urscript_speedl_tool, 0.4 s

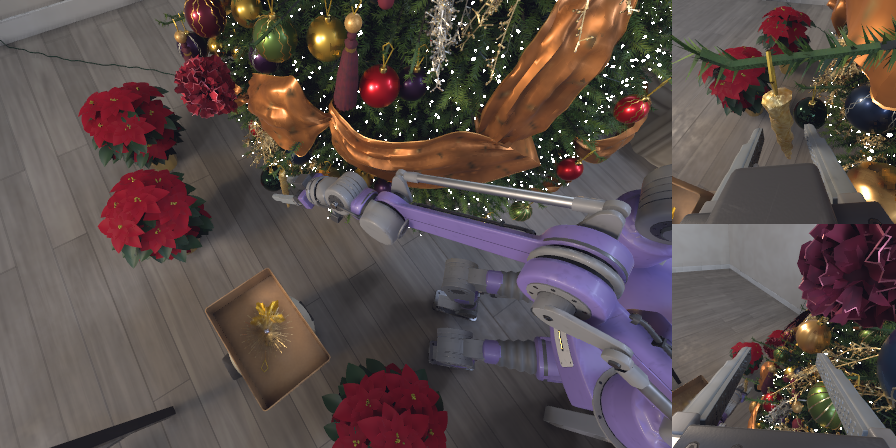R 208 71 419, -85 43 32, 29 -13 95, 80. L -98 766 408, -63 67 39, 53 1 85, 50. Camera 1356, 5 93 38, 100 -5 0

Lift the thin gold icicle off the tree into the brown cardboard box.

speedl(in_tool([0.000, 0.000, 0.000, 0.00, 0.00, 0.00]), a=5) # right
rq_move(0) # right
speedl(in_tool([0.000, 0.000, 0.001, 0.00, 0.00, 0.00]), a=5) # left
rq_move(214) # left
